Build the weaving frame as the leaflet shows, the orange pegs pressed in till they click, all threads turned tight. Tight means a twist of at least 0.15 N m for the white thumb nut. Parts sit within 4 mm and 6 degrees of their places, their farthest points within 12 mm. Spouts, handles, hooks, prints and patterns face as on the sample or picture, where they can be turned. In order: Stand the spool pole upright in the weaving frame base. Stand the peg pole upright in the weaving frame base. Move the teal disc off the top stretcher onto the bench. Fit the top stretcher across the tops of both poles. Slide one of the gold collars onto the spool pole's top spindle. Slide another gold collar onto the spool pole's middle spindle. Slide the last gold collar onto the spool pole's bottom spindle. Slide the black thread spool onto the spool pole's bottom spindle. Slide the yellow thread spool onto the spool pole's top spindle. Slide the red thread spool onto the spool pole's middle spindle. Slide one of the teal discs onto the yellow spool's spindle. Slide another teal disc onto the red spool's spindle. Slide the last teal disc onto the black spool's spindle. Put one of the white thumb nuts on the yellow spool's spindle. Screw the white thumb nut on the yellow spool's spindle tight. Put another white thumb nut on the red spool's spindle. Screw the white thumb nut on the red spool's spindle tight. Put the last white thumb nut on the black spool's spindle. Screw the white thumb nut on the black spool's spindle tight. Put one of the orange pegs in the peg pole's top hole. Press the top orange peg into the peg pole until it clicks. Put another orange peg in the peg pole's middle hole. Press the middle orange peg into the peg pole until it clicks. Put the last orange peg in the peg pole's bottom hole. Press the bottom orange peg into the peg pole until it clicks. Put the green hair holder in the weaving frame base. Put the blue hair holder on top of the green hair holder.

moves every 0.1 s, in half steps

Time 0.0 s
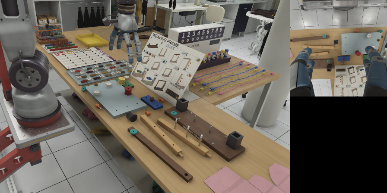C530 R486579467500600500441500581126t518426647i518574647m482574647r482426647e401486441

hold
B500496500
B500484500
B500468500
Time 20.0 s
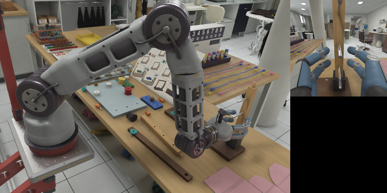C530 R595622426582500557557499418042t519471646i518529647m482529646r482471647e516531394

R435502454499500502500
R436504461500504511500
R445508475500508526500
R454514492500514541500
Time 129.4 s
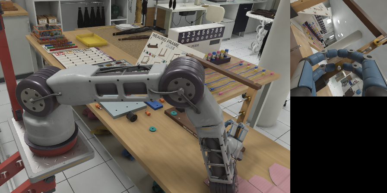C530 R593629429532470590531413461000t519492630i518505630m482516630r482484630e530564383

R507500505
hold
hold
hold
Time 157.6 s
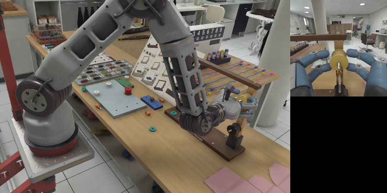C530 R595598426580500561561501420038t518472630i518526631m482526630r482475631e501514395

hold
hold
hold
hold
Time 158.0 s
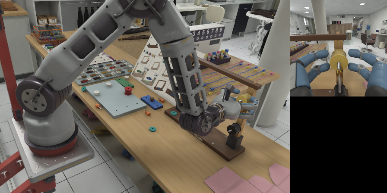C530 R595598426580500561561501420042t518471631i518529631m482529630r482471631e501514395

hold
hold
R495500496
R489500491
R475500481
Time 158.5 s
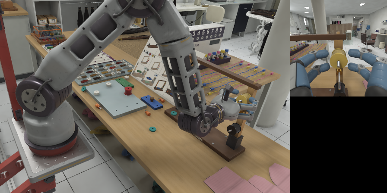C530 R593598424580500561561501420042t518471631i518529631m482529630r482471631e501514394

R462502471
R453502466
R449504471498500504500
R449510498493502512500
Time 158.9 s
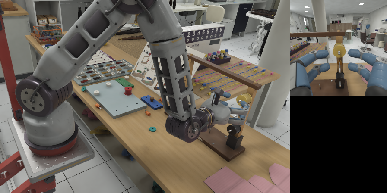C530 R583599418580502560560501420042t518471631i518529631m482529630r482471631e497511390

R450520533489504521500
R450530568486506529500
R450538590481506535500
R446540599479504537500
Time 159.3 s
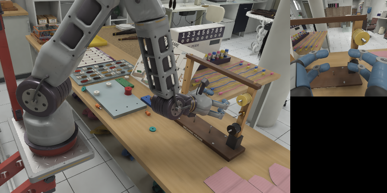C530 R572606433579527555556504418042t518471631i518529631m482529630r482471631e488503400

R443540598479502537500
R440540599479500535500
R438536598478498532500
R436536597478496532500
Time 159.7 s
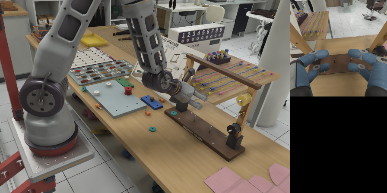C530 R558615454569554549555504417042t518471631i518529631m482529630r482471631e477497414

R435536595479496530500
R432536593481496531500
R428534592481494531500
R426532591482494529500
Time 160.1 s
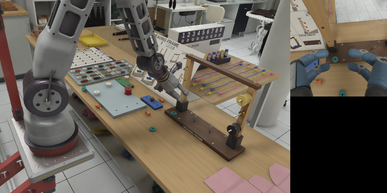C530 R543624473553574541557504418042t518471631i518529631m482529630r482471631e469495425

R424532590480494528500
R422532589480494528500
R419530586480496528500
R418530583480496528500
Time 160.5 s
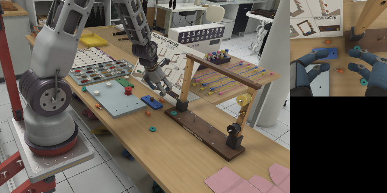C530 R526630491535589530559504419042t518471631i518529631m482529630r482471631e465496436

R417530581479498526500
R416528578479498524500
R416526574479498524500
R417524570480500527500
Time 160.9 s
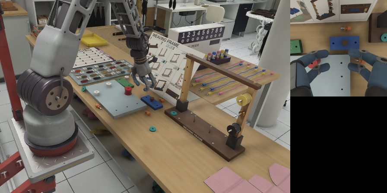C530 R508637507518597515560501420042t518471631i518529631m482529630r482471631e463500449

R418522568480500527500
R423518561482500523500
R431516552483500519500
R453510535489500515500
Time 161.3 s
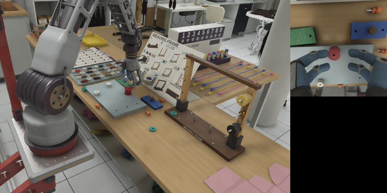C530 R492641519503600501559500419042t518471631i518529631m482529630r482471631e461506462

R475506518494500508500
R491502505498500504500
hold
hold
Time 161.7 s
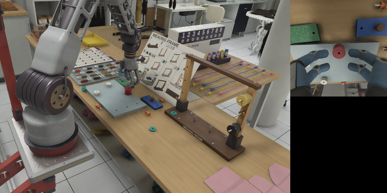C530 R490641520500600500559500419042t518471631i518529631m482529630r482471631e460507464

hold
R502508501
R500520500
R500536500
R500546500
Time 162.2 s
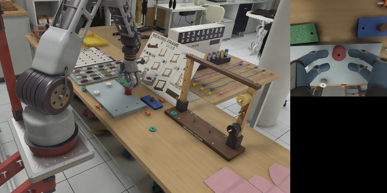C530 R490645520500600500559500419042t518471631i518529631m482529630r482471631e462509466

R500544500
R500534500
R500522500
R500510500
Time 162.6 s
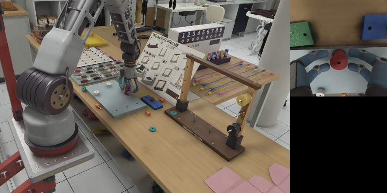C530 R490653520500600500559500419042t518471631i518529631m482529630r482471631e464513471

R500502500
R500502500
hold
hold
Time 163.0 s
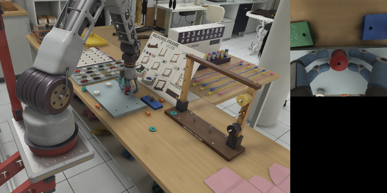C530 R490653520500600500559500419042t518471631i518529631m482529630r482471631e464513471

Rt500504500i500498500m500499500r500502500
Rt500507500i500495500m500495500r500506500
Rt500510500i500491500m500492501r500509500
Rt500510500i500489500m500489501r500511500
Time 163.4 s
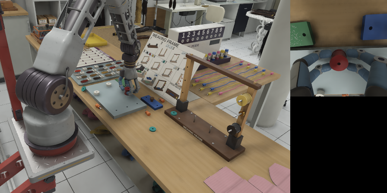C530 R490653520500600500559500419027t518480631i518523631m482524631r482477631e464513471

Ri500490500m500489500r500510500
Rt500505500i500495500m500495500r500505500
Rt500494499i500499499m500497498r500502499
Rt500496498i500496497m500494496r500505497
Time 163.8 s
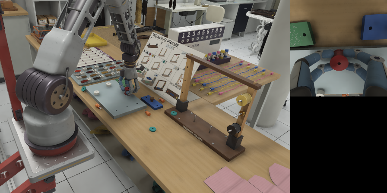C530 R490653520500600500559500419021t518480631i518518631m482520632r482480632e464513471

Rt500498497i500494496m500492495r500507495
Rr500508496
Rm500493497
hold
hold
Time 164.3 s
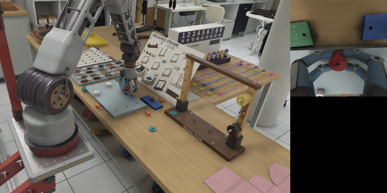C530 R490653520500600500559500419021t518480629i518517630m482519630r482479631e464513471

R500498500
R500494500
R500484500
R503472497
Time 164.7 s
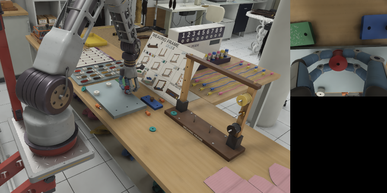C530 R490651520500600500559500419021t518480628i518517630m482519630r482479631e464513470

R515460489503500497500
R529454477506500492500
R552462457513498484500
R575476438518494477500
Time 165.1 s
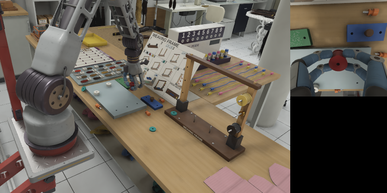C530 R499643513508599508560501420021t518480628i518517630m482519630r482479631e463506461

R588486422521494476500
R588488417521496474500
R587486415521498474500
R585484414521498474500
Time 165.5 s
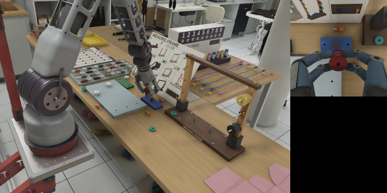C530 R518640496526594524563503422021t518480628i518517630m482519630r482479631e467500447

R581484412521500474500
R578484411520502473500
R581480408520502473500
R579480407520504473500
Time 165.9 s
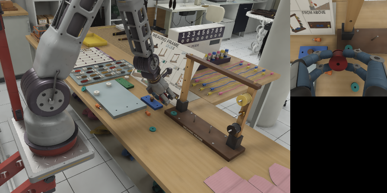C530 R535636478542582538563503422021t518480628i518517630m482519630r482479631e472498435

R573480407520504473500
R568480407520504473500
R565480405520506473500
R563478405522506472500
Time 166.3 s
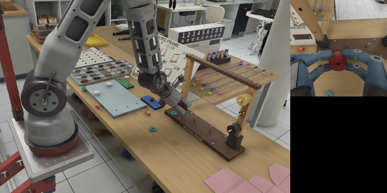C530 R550630458558566547561504421021t518480628i518517630m482519630r482479631e481500422

R560478401523506470500
R557476402524504469500
R555476402522504468500
R552474400524504467500
